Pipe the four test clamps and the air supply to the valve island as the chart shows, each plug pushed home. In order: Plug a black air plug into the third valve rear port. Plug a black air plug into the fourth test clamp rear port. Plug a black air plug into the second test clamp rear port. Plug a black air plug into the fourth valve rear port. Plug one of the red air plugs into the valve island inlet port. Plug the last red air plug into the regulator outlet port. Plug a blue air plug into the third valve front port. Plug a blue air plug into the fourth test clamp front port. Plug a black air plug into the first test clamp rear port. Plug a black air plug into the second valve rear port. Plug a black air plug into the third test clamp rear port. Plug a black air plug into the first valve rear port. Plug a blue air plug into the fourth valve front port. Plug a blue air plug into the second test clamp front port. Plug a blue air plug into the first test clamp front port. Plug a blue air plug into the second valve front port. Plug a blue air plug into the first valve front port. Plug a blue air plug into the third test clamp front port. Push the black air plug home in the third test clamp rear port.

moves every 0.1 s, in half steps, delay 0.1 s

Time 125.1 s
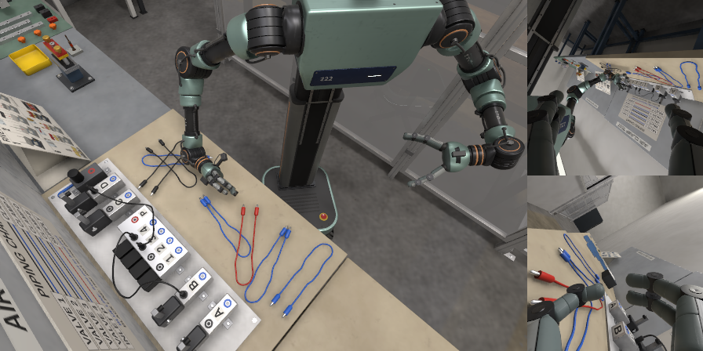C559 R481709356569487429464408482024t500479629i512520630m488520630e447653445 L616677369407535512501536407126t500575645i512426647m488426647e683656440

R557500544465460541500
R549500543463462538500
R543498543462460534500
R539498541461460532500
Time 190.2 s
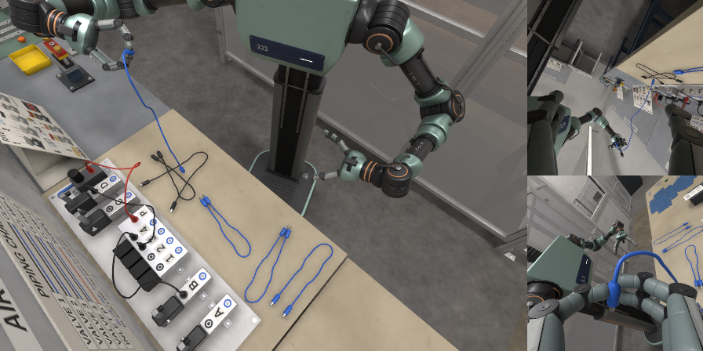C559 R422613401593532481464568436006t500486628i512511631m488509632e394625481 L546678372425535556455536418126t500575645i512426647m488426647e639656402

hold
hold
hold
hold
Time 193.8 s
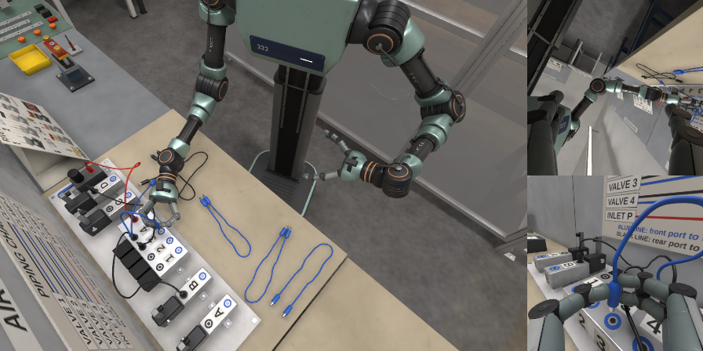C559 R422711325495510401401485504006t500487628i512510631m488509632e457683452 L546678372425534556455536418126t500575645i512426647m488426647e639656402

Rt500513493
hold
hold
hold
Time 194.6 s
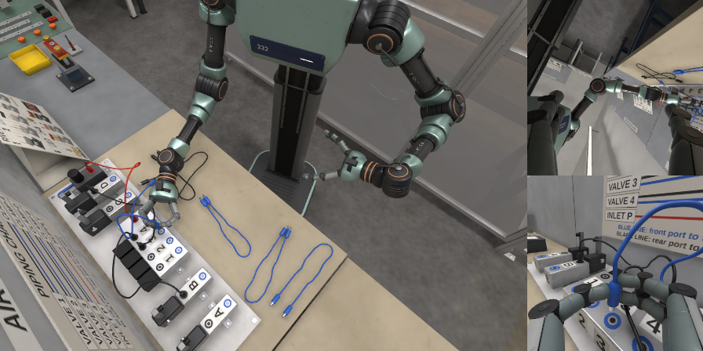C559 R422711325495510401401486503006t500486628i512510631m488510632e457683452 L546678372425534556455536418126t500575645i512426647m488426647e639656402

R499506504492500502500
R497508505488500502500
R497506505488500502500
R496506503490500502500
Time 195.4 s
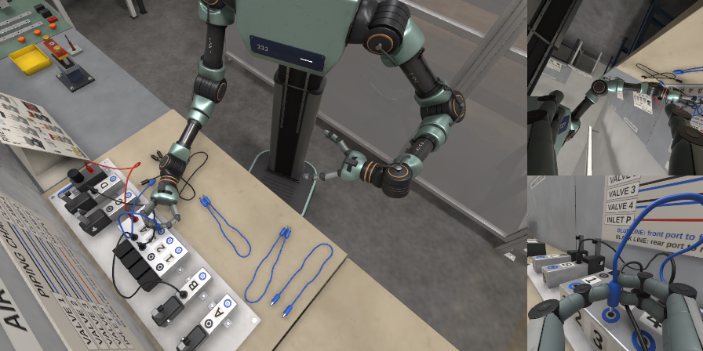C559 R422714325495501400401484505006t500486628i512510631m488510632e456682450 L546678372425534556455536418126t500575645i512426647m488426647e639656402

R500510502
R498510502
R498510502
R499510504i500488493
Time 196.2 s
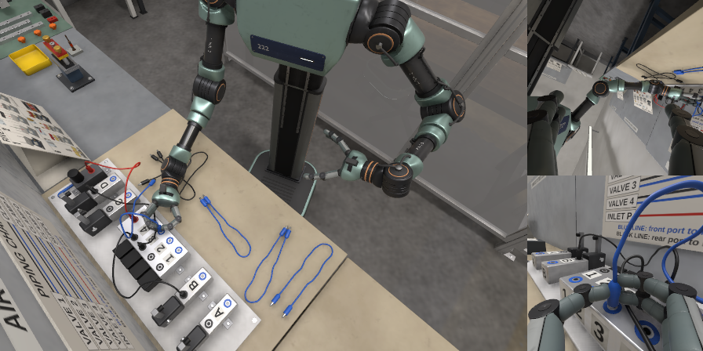C559 R422718325495500400401484505006t500487628i512511631m488510632e455682447 L546678372425534556455536418126t500575645i512426647m488426647e639656402

R500522508
R498526509
R498532509
R498536511
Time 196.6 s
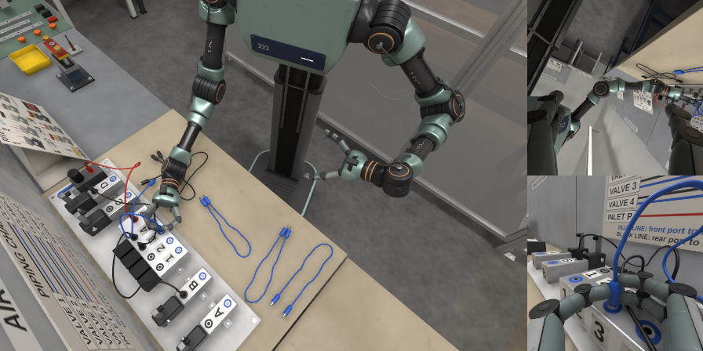C559 R422718325496499400401484505006t500487628i512511631m488510632e455681446 L547678372425534556455536418126t500575645i512426647m488426647e639656402

R498538513
R498542513
R499544515
R499546515
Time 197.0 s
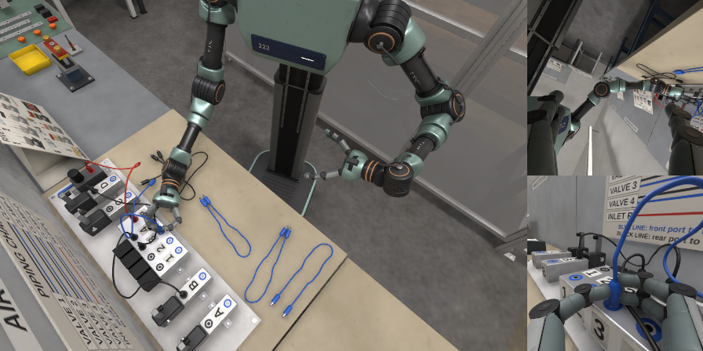C559 R422719325496498400402483505006t500487628i512511632m488510632e454681445 L547678373425534556455536418126t500575645i512426647m488426647e639656402

R497548517
R497552517
R497556517
R495504497502500498500
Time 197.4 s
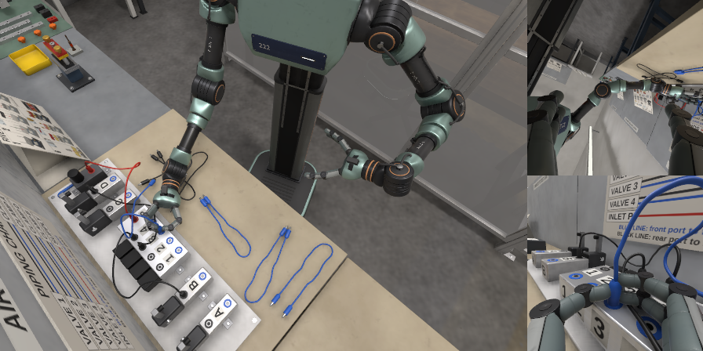C559 R422719325496497400402482505006t500487628i512511632m488510632e454680444 L547677373425534556455536418126t500575645i512426647m488426647e639656402

R495504497502500498500
L493500495
R496506501
hold
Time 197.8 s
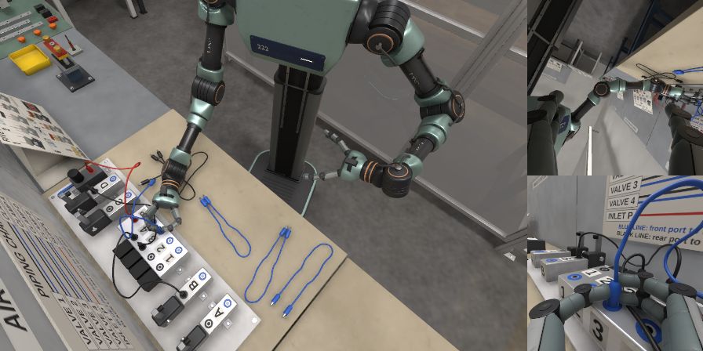C559 R422719325496498400402483505006t500487628i512511632m488509632e455681445 L546678372425534556455536418126t500575645i512426647m488426647e639656402

hold
R498500500500500500500
hold
hold
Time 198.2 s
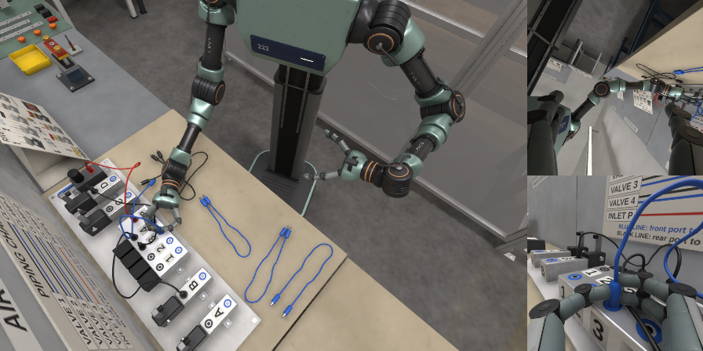C559 R422719325495499400402482505006t500487628i512511632m488509632e455681445 L546678372425534556455536418126t500575645i512426647m488426647e639656402

hold
R498498502500500500500
hold
hold
hold
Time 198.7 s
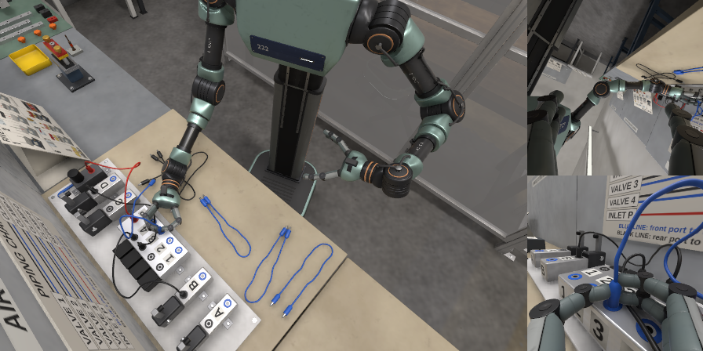C559 R422719325495499400402482505006t500487628i512511632m488509632e455681446 L546678372425534556455536418126t500575645i512426647m488426647e639656402

R500498502500500500500
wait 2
R498498502
hold
Rt500515490i500485490m500483489
Rt500507496i500494495m500494494
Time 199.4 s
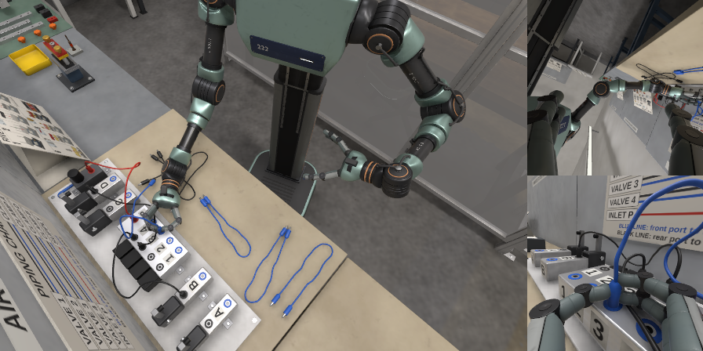C559 R422719325496499400402482505006t500487628i512511632m488510632e455681446 L546678372425534556455536418126t500575645i512426647m488426647e639656402

Rt500496501i500505498m500506498
Rt500492502i500509499m500510499
Rt500491502i500509499m500511499
Rm500509500
Rt500498500i500502500m500506499
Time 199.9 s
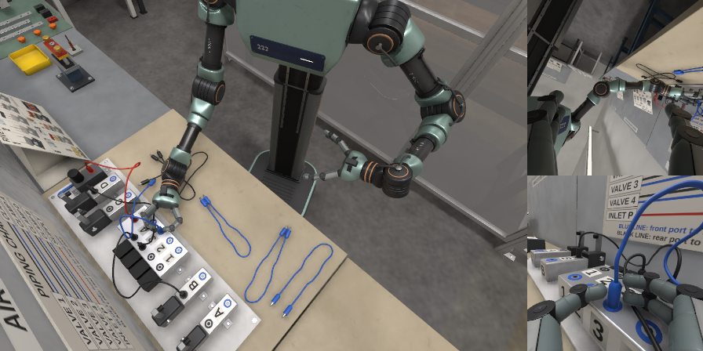C559 R422719325495499400402482505020t500481629i512518630m488518631e455681446 L546678372425534556455536418126t500575645i512426647m488426647e639656402

Rm500504500
Rm500502500
hold
Rm500499500
hold
Rm500498501
R501500514498500498500m500498501
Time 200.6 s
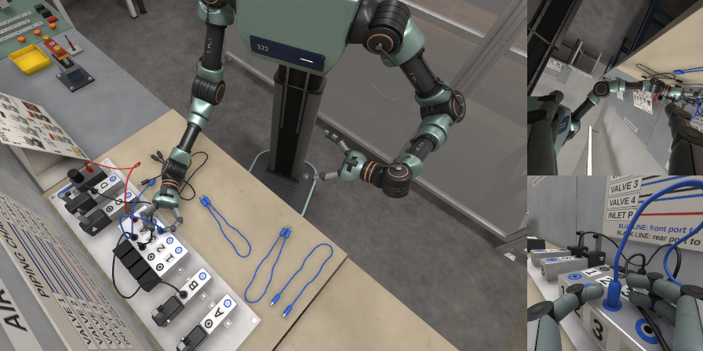C559 R422719325495499400402482505026t500478629i512520630m488523630e455681446 L546678372425534556455536418126t500575645i512426647m488426647e639656402

R498502533m500497501
R499494559
R502480581
R505466597m500498499
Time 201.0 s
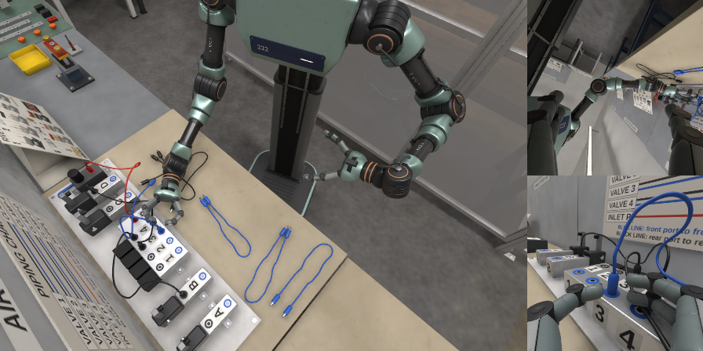C559 R422719333495499400402483505025t500478629i512520630m488520631e456683452 L546678372425534556455536418126t500575645i512426647m488426647e639656402

R504456601m500499499
R506458591498494502500t500492500i500509500m500509499
R507466566499486504500t500486504i500517508m500518507
R506476542504476507500t500483511i500523516m500524516
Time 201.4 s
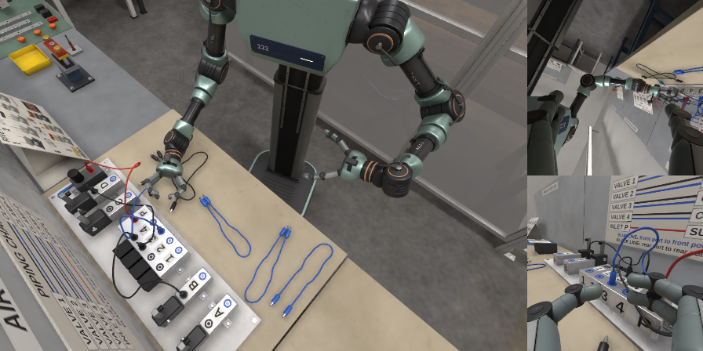C559 R423711352498499400402482502032t500475630i512524631m488523631e456684476 L546678372425534556455536418126t500575645i512426647m488426647e639656402

R507484523509466513500t500483515
R509488517515458515500
R513488514522452516500
R515486515532450516500
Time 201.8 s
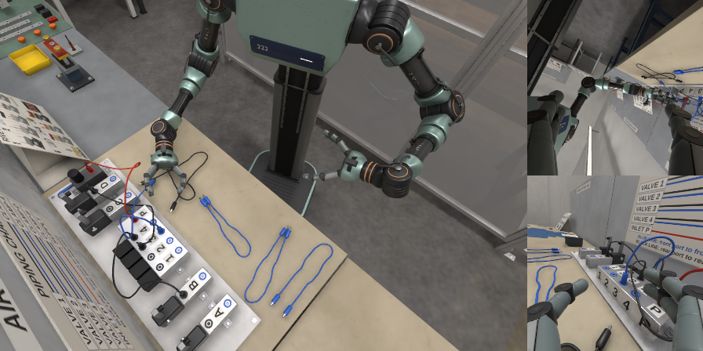C559 R425708357523508403407474475072t500455645i512545646m488545646e446680482 L546678372425534556455536418126t500575645i512426647m488426647e639656402

R517486515540454519500
R517486515551462519500t500499499
R513490516557474519500
R507494517559492519500t500499500
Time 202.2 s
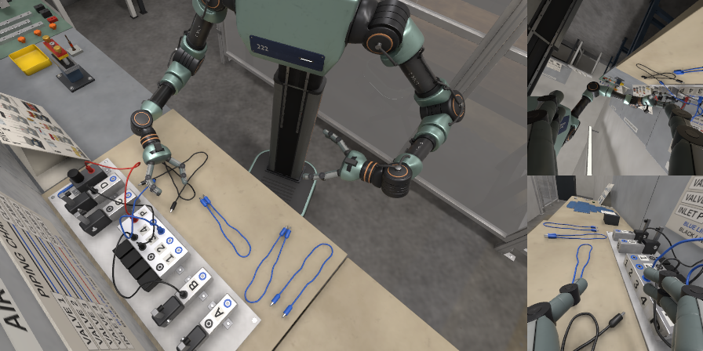C559 R429706360548541422423477441073t500454645i512545646m488545646e434676479 L546678372425535556455536418126t500575645i512426647m488426647e639656402

R501498516559508519500
R491500518558524517500
R481506518552536514500
R471512520547544511500
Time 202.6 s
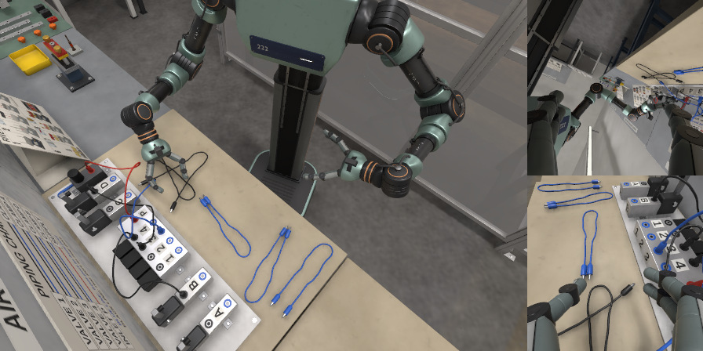C559 R428707364534575443420492441074t500454645i512545646m488545646e433676473 L546678372425534556455536418126t500575645i512426647m488426647e639656402

R463516519545550510500
R458522523542552508500
R452526524540554506500
R450530524538552505500
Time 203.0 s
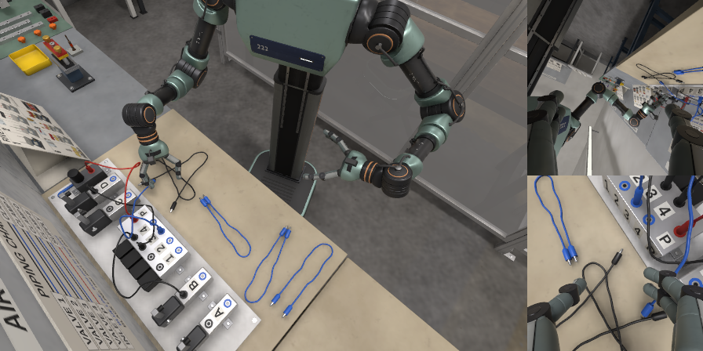C559 R420712369512592461404501472074t500454645i512545646m488545646e437678465 L546678372425535556455536418126t500575645i512426647m488426647e639656402

R446536527540552504500
R445540531540550504500
R449540530537544503500
R456536527533536502500
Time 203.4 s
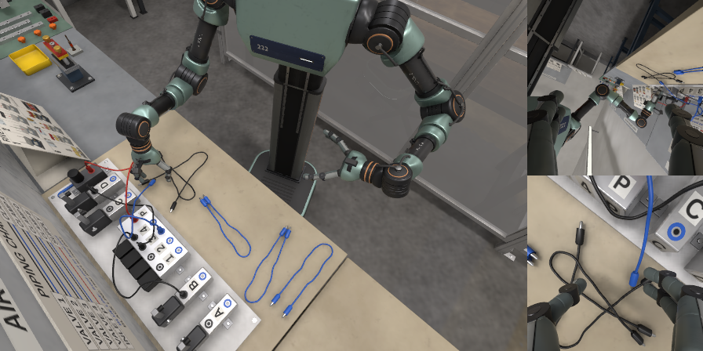C559 R408720375499599487400501509074t500454645i512545646m488545646e438678456 L546678372425535556455536418126t500575645i512426647m488426647e639656402

R462532524531530500500
R473524520522522500500
R488510511510510500500
hold
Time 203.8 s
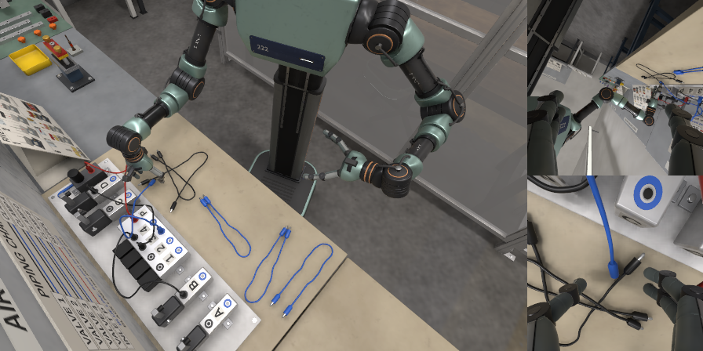C559 R401726379499600506404497529074t500454645i512545646m488545646e437676447 L546678372425535556455536418126t500575645i512426647m488426647e639656402

hold
hold
R515504495496494493500
R530512488493488485500
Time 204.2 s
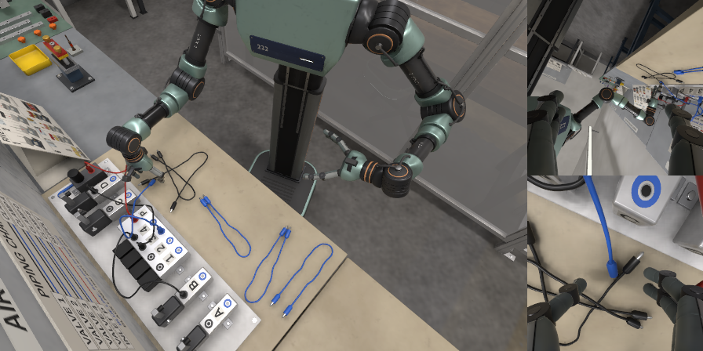C559 R401726379499600506404497528074t500454645i512545646m488545646e437676447 L546678372425534556455536418126t500575645i512426647m488426647e639656402

R538518484492484481500
R534520487493486483500
R523514491494492491500
R510510498
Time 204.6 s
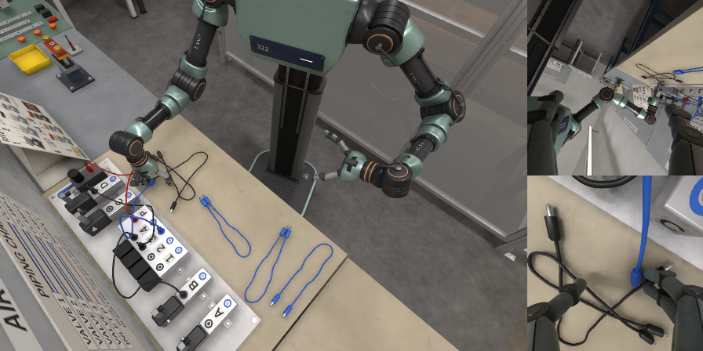C559 R409730376510599502402510518074t500454645i512545646m488545646e438676446 L546678372425534556455536418126t500575645i512426647m488426647e639656402

R502506502
R500506502
R502506502
R502508502
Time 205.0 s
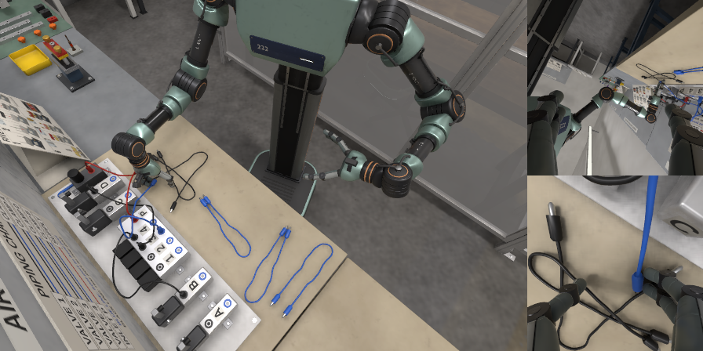C559 R409732376510599501402510518073t500454645i512545646m488544646e439676446 L546678372425534556455536418126t500575645i512426647m488426647e639656402

R502508502500500498500m500502500
R504504501
R506504501
R510502500m500502501
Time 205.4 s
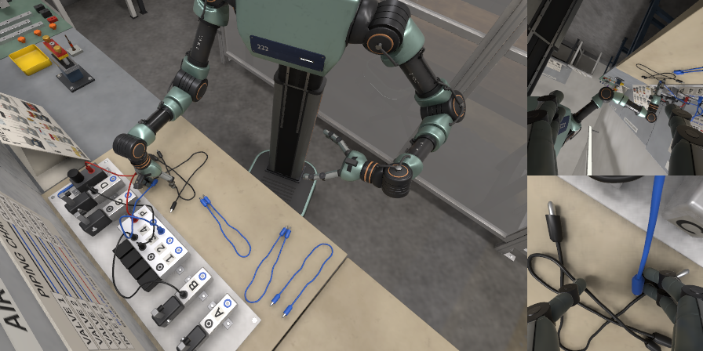C559 R410733375511599501402510518074t500454645i512545646m488544646e440676446 L546678372425534556455536418126t500575645i512426647m488426647e639656402

R512502500m500502501
R511502502t500503498i500497498m500497498
R505506503500500500500t500507500i500494500m500493500
R496508503500500502500t500515499i500487499m500486500
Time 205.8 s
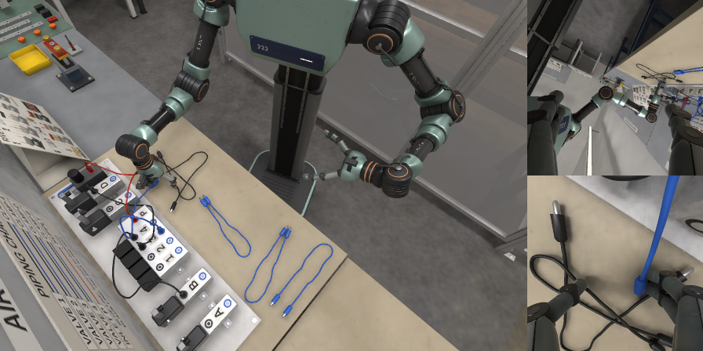C559 R412733375510599501402510518072t500456645i512543645m488545646e441677446 L546678372425534556455536418126t500575645i512426647m488426647e639656402

R493510504500500502500t500525496i500481496m500480498
R493514504500500502500t500525494i500480495m500479497
R494516503500500502500t500519493i500485495m500481496
R494516503500500502500t500508495i500493496m500490497
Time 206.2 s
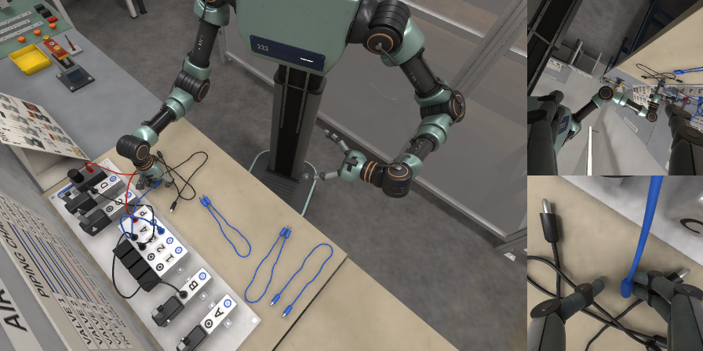C559 R410734376507600502402507518027t500481641i512524641m488526643e441677446 L546678372425534556455536418126t500575645i512426647m488426647e639656402

R495516505500500502500t500502496i500497496m500496497
R495514505500500502500t500499498
R497514505500500502500t500479501i500508493m500511494
R497512505500500502500t500485494i500512494m500515493
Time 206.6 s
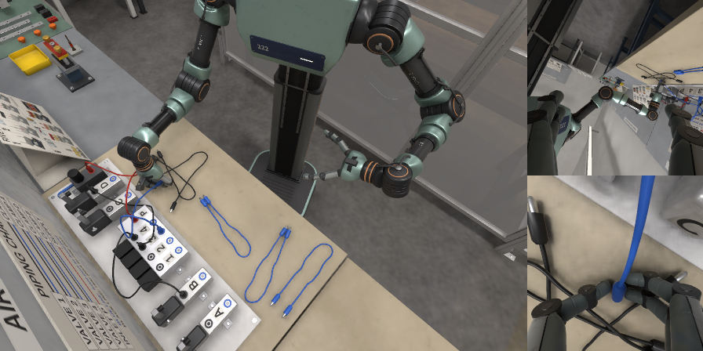C559 R409736376505600502402504518015t500485636i512518636m488518637e441677446 L546678372425534556455536418126t500575645i512426647m488426647e639656402

R495510505501500504500t500486493i500510494m500515491
R495508505t500487499i500502498m500502495
R493502504501500504500t500498498i500498499m500496499
R493500504501500504500t500503500m500497502
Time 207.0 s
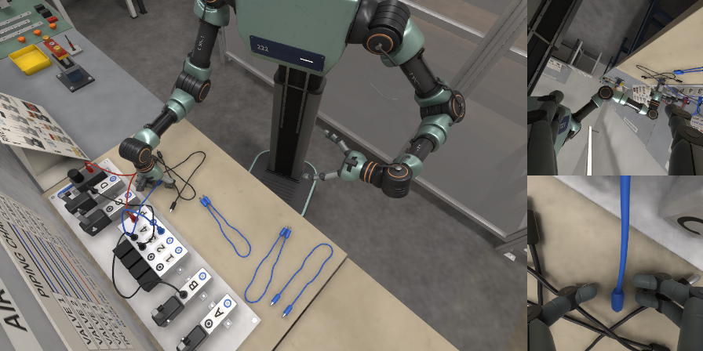C559 R408738376502600503402502518042t500469630i512527630m488530629e442677446 L546678372425534556455536418126t500575645i512426647m488426647e639656402

Rt500501499m500497501
Rt500502500m500498501
Rt500505499i500498500m500498499
Rt500512496i500493498m500494497
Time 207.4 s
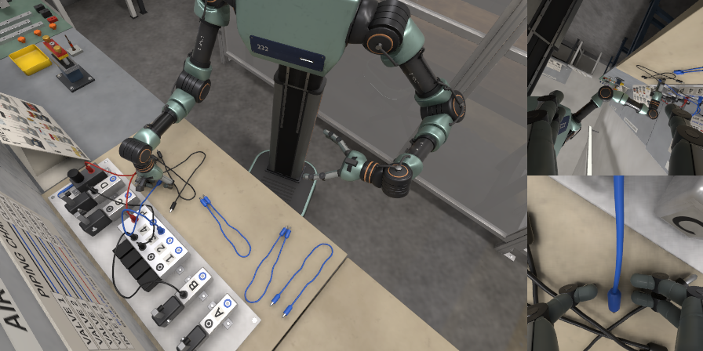C559 R407738376501600503402500518037t500471629i512525630m488526630e442677446 L546678372425534556455536418126t500575645i512426647m488426647e639656402

Rt500515494i500489496m500490496
Rt500498501i500502501m500501501
R498488502i500502502m500503502
R497470505t500497503i500500502m500500502
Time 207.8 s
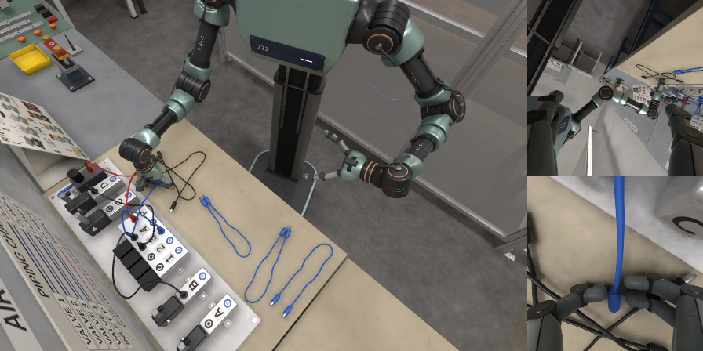C559 R407738376501600503402500518023t500480627i512520629m488521629e442677446 L546678372425534556455536418126t500575645i512426647m488426647e639656402

R497458507t500501501i500499501m500498501
R498454509t500506498i500496499m500496499
R498454509t500501501i500500501m500499501
R496454509
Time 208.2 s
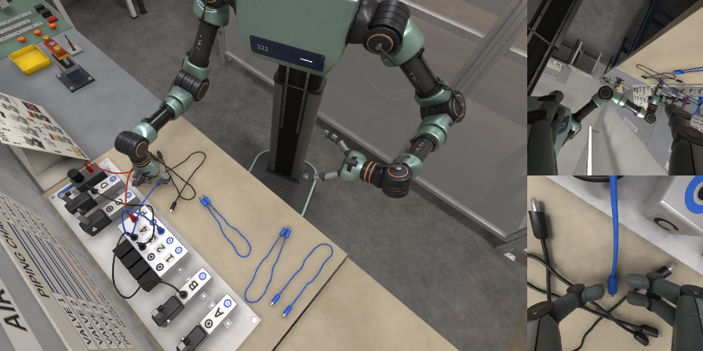C559 R406730377501600503402500518022t500480628i512519630m488520630e441677447 L546678372425534556455536418126t500575645i512426647m488426647e639656402

R497466507i500501501
R499482504
hold
hold
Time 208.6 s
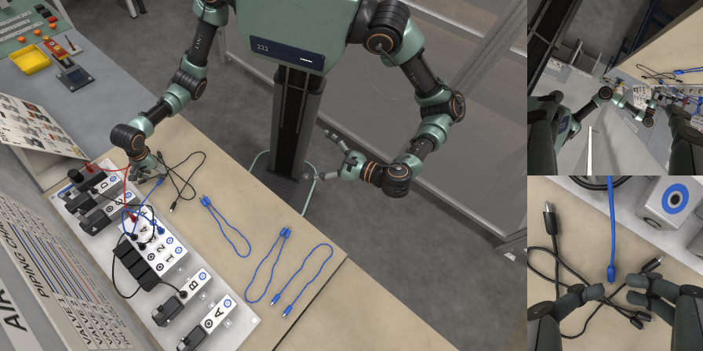C559 R406724378501600503402500518023t500479630i512520631m488520631e439677448 L546678372425534556455536418126t500575645i512426647m488426647e639656402

R502502502491502504500
R504508501481506508500
R505512503475508509500
R504512501475506507500
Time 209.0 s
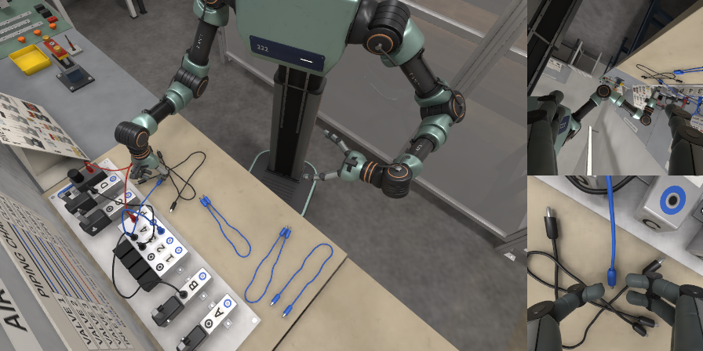C559 R406725378497600495402498520023t500479630i512520631m488520631e439678452 L546678372425534556455536418126t500575645i512426647m488426647e639656402

R504516501475506507500
R504520501477506507500
R504526501487504505500
R502528502
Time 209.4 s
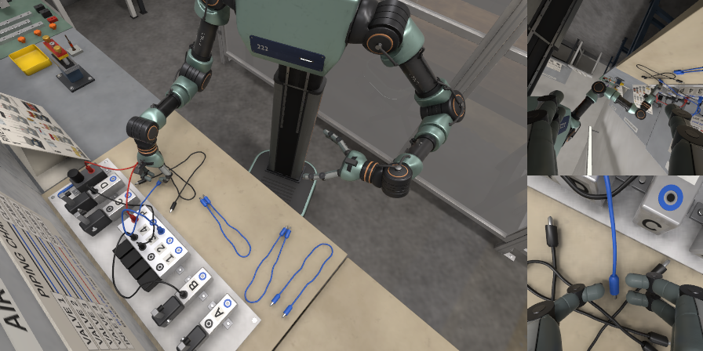C559 R407729377492597479403497525023t500479630i512520631m488520631e441680462 L546678372425534556455536418126t500575645i512426647m488426647e639656402

R500520502
hold
hold
hold
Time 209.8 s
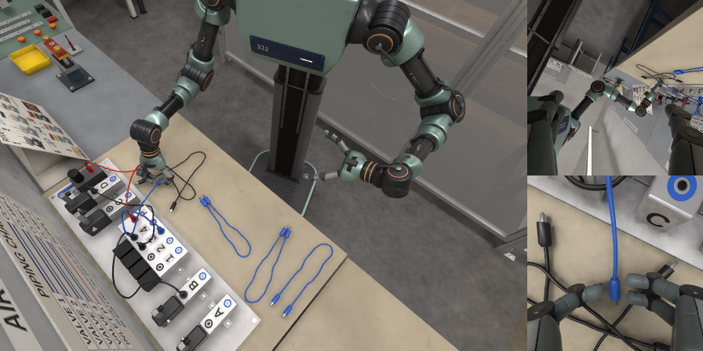C559 R407733377491597478403497525023t500479630i512520631m488520631e443681463 L546678372425534556455536418126t500575645i512426647m488426647e639656402

R500508502502500500500
R500516502504502499500
R500518502
R500514502
R500508502
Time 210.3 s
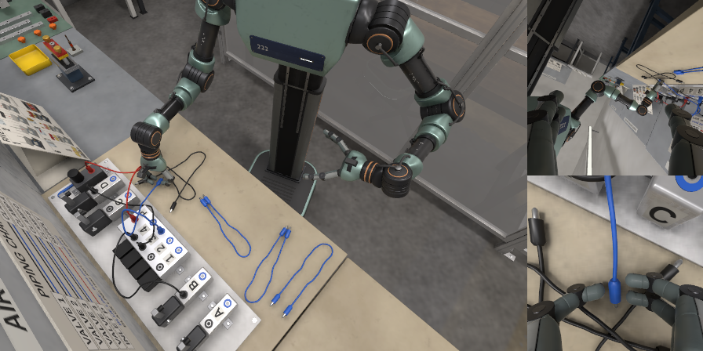C559 R407736377492598480403497526023t500479630i512520631m488520631e444681462 L546678372425534556455536418126t500575645i512426647m488426647e639656402

hold
hold
Rt500505500i500496500m500495500
Ri500495500
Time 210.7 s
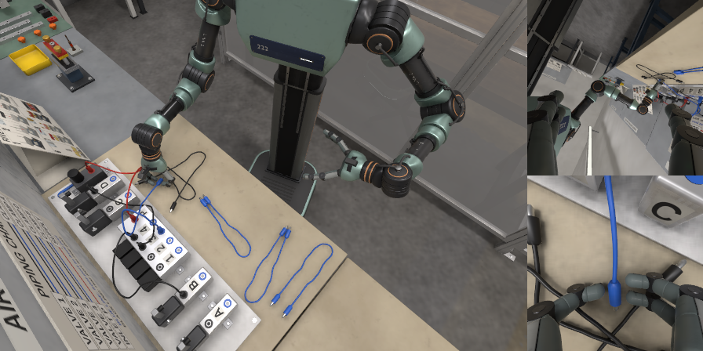C559 R407737378492598480403497526023t500479630i512520631m488520631e444681462 L546678372425534556455536418126t500575645i512426647m488426647e639656402

Rt500505500i500495500m500495500
Rt500503500i500495500m500495500
Rt500503500i500495500m500495500
Rt500503500i500495500m500495500
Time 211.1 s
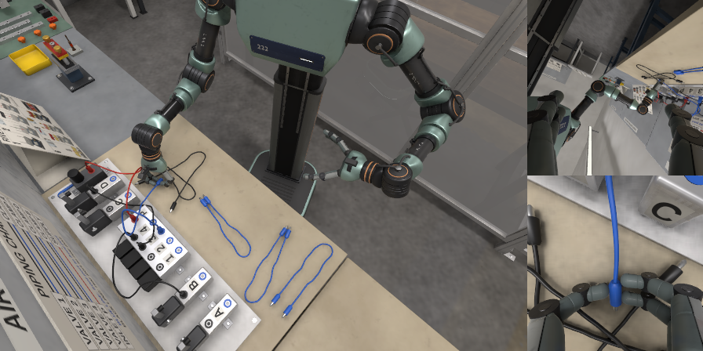C559 R407737377492598480403497526012t500485630i512514631m488514631e444681462 L546678372425534556455536418126t500575645i512426647m488426647e639656402

Rt500498500i500495500m500500499
Rt500504497i500496498m500496498
Rt500512492i500491494m500490494
Rt500519488i500486491m500484492
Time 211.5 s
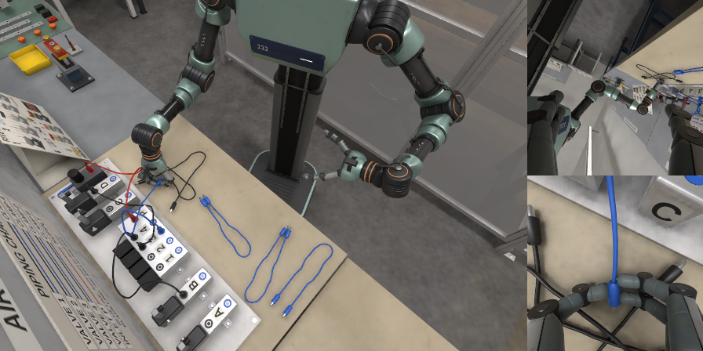C559 R407737377492598480403497526009t500485630i512510631m488512631e444681462 L546678372425534556455536418126t500575645i512426647m488426647e639656402

Rt500519487i500485490m500484490
Rt500518488i500485491m500484491
hold
hold
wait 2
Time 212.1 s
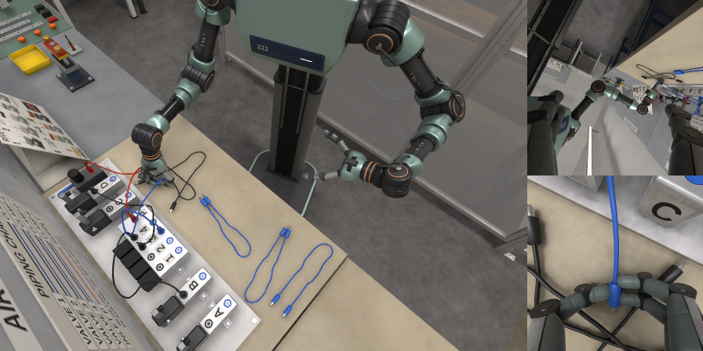C559 R407737377492598480403497526006t500487629i512510630m488511630e444681462 L546678372425534556455536418126t500575645i512426647m488426647e639656402

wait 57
R500486502496496501500
R496472503492494502500
R491470504485488507500
R489476504480480510500
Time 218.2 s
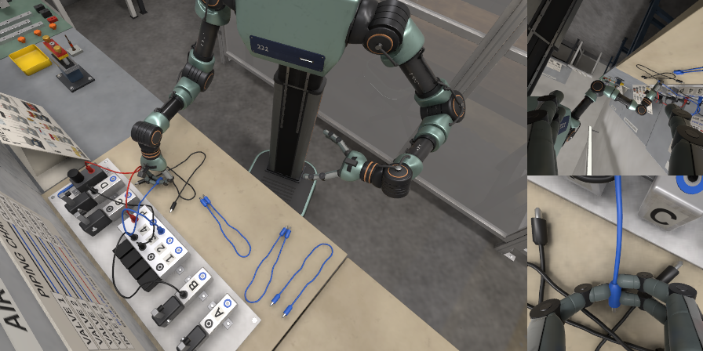C559 R407734377491597477403497524006t500487629i512510630m488511630e443681464 L546678372425534556455536418126t500575645i512426647m488426647e639656402

R485476507472474514500
R481470506468470514500
R479462506467468517500
R474454505463464521500
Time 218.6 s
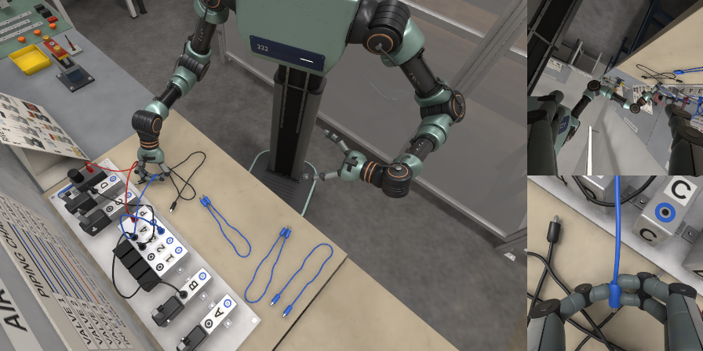C559 R404729378489590458401491508006t500487629i512510630m488511630e438678477 L546678372425534556455536418126t500575645i512426647m488426647e639656402

R471448508461464522500
R467440509460464524500
R463430509456468525500
R459430508454476525500
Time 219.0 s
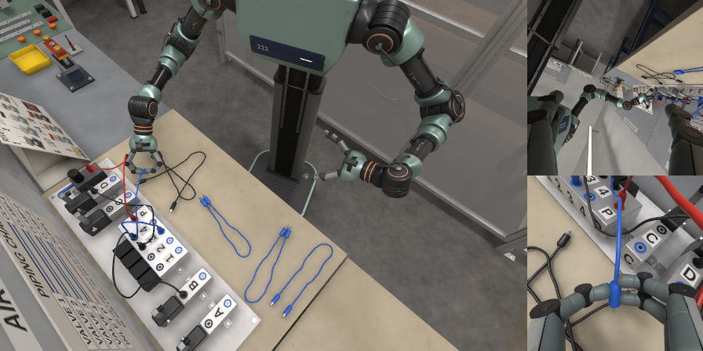C559 R398718378490574433404474487006t500487629i512510630m488511630e425666493 L546678372425534556455536418126t500575645i512426647m488426647e639656402

R454432507451488522500
R454440505450502514500
R456458503452518505500
R460474502454532495500
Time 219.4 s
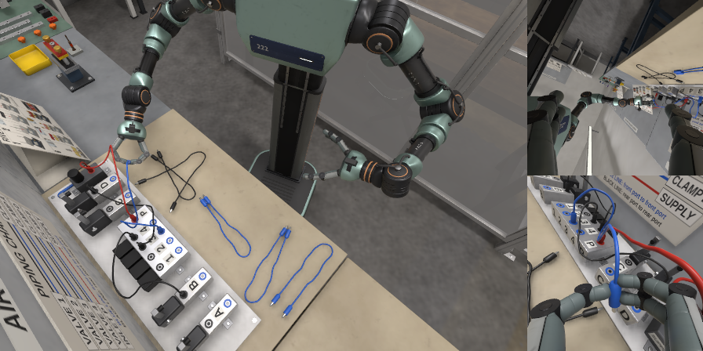C559 R389704378488546412411456489006t500487629i512510630m488511630e415651503 L546678372425535556455536418126t500575645i512426647m488426647e639656402

R467490500457538488500
R471500500458540484500
R471508496462542481500
R470516494466544480500
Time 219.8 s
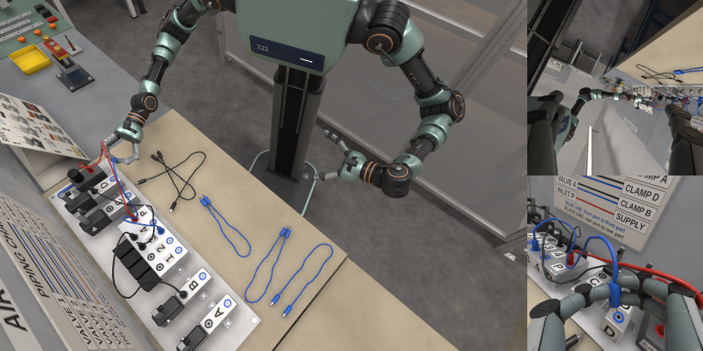C559 R380700378468520407410464524006t500487629i512509630m488511630e425661502 L546678372425534556455536418126t500575645i512426647m488426647e639656402

R470524492472542481500
R470532492478538482500
R471536489482534483500
R471540489487530486500
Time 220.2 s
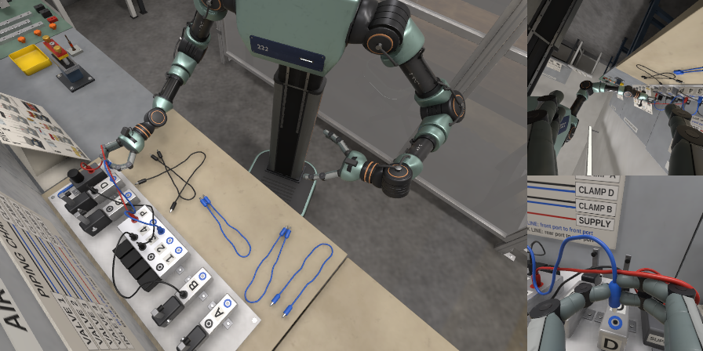C559 R373705376444508418418483555006t500487629i512509630m488511630e438674492 L546678372425534556455536418126t500575645i512426647m488426647e639656402

R482528491492520489500
R493510497497508494500
hold
hold
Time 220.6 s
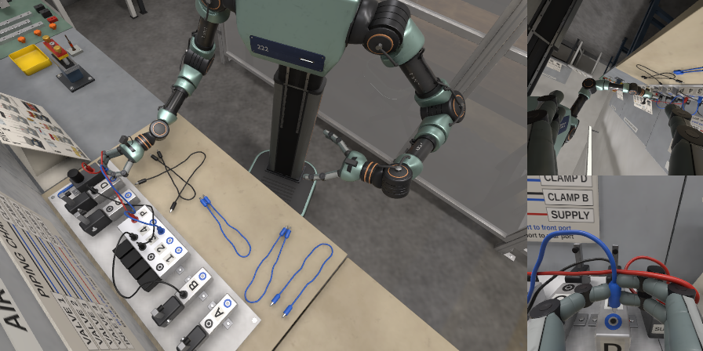C559 R369711374432507427426492567006t500487629i512509630m488511630e443679484 L546678372425534556455536418126t500575645i512426647m488426647e639656402

hold
R500504500496500499500
R502508500494500499500
R504510499491498498500
